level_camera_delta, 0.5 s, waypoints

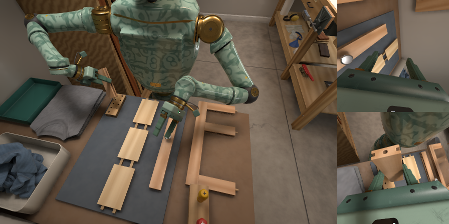R -334 586 632, 58 74 33, 81 -50 -30, 50. L -43 593 334, -47 53 -71, -45 -83 -33, 78. Base. Camera 1569, -3 80 60, 100 3 0

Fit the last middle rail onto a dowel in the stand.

R493518453428423482490 L408405515409554505500 B500500500
